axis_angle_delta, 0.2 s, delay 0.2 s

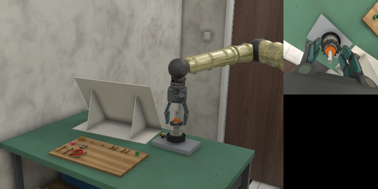R 505 -494 127, 0 0 -100, 99 -15 0, 63. Base. Camera 603 861 614, 4 -96 -27, -100 -4 0

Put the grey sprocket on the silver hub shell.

position: -0.1 0.0 0.2; rotation: 0.31 0.43 -0.85 0.3; gripper: 6.8
base: 0.0 0.0 0.0
